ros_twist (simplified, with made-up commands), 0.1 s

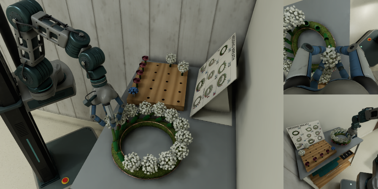R 191 -493 121, 3 -29 -96, 15 95 -28, 47, tips 0 -33 157, 32 0 158, 0 33 158, -31 0 157. Base. Camera -19 -1117 796, 38 66 -65, 86 -51 -2

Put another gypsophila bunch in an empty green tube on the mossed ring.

twist: {linear: {x: -0.008, y: -0.035, z: -0.035}, angular: {x: 0.00, y: 0.00, z: 0.00}}
gripper: {position: 0.032}
thumb: {thumb_x: 0.000, thumb_y: 0.000, thumb_z: 0.000}
index: {index_x: 0.000, index_y: 0.000, index_z: 0.000}
middle: {middle_x: 0.000, middle_y: 0.000, middle_z: 0.000}
ring: {ring_x: 0.000, ring_y: 0.000, ring_z: 0.000}
cmd_vel: {linear: {x: 0.000, y: 0.000}, angular: {z: 0.00}}
